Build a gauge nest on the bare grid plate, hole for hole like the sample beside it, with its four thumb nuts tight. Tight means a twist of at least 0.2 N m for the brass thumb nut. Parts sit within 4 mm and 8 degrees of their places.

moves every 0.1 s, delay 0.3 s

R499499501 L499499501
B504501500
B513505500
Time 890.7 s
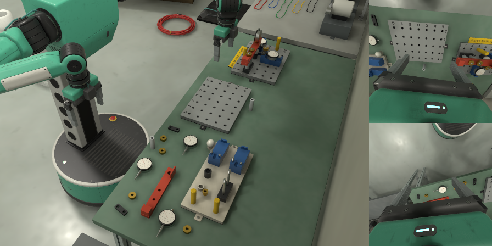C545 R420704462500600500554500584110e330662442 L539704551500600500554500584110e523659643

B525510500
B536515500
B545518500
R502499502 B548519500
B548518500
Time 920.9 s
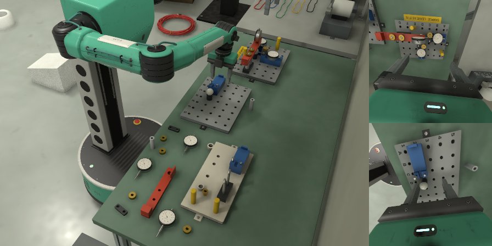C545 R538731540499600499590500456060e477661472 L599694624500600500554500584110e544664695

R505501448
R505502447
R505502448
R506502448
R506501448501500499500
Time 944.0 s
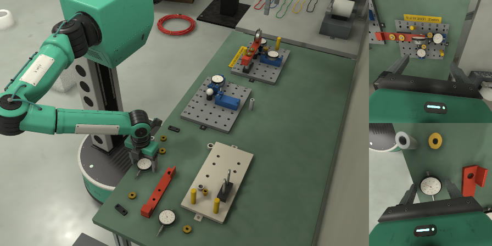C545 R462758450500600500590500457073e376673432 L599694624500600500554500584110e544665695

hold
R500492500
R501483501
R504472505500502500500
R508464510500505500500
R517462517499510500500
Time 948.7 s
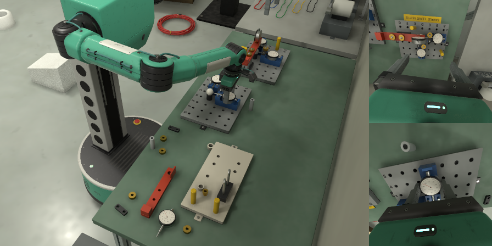C545 R546746530500600500456499410055e477668471 L599694624500600500554500584110e544665695

R499499500
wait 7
R499499500500500500511
hold
R498500500
hold
hold
hold
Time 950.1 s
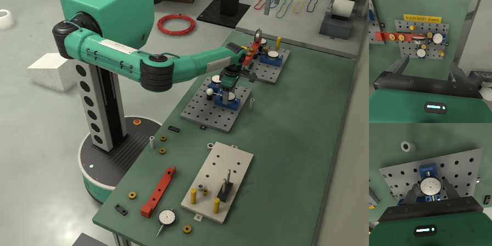C545 R546746530499600499456499410066e477668472 L599694624500600500554500584110e544665695

R499492500
R499483499
R497472498500499500500
R494465497500496500500
R489467495500492500500
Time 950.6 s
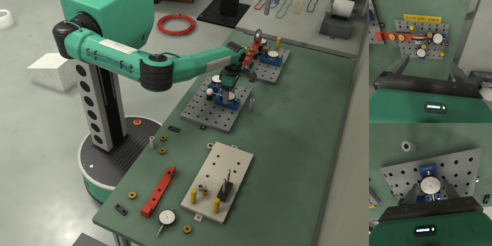C545 R546744530499600500456499410066e477668471 L599694624499600500554500584110e544665695

R484475491500488500500
R480485489500485500500
R477494487500483500500
R476501487500483500500
R477505487500483500500
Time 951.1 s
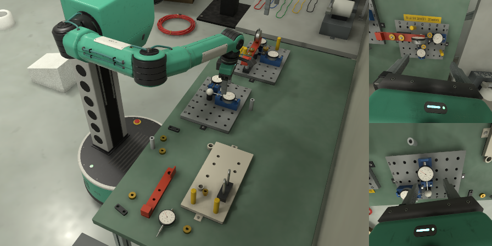C545 R541729527500600499470499405066e473659467 L599694624500600500554500584110e544665695

R477507487500482500500
R476508487500482501500
R476508487500482501500
R477509487500482500500
R477508487501483500500
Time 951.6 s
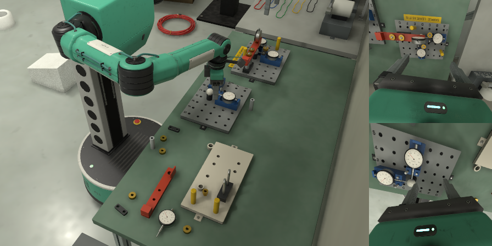C545 R529731520500600499503499400066e463660457 L599694624499600500554500584110e544665695

R477508487501483500500e482503486
R477508487500482500500
R477508487499482500500
R476509487500483500500
R476509487500483500500
